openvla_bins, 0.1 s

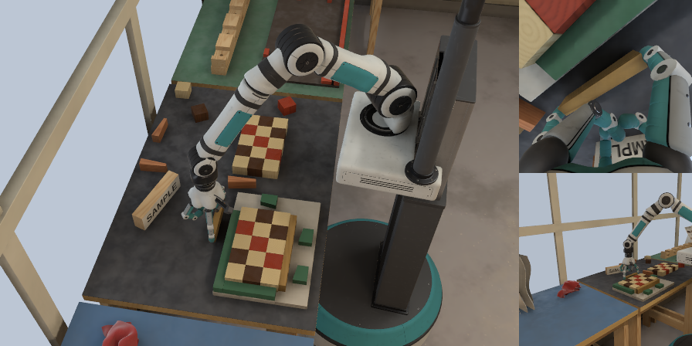R -153 130 1789, 1 66 75, -99 -11 12, 39, tips 0 28 100, 79 -25 147, 16 22 109, -16 22 109, -76 -24 147. Base. Camera 1467, -1 -66 -76

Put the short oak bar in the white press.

128 124 123 128 128 128 62 128 128 128 128 128 128 128 128 128 128 128 128 128 128 128 128 128 128
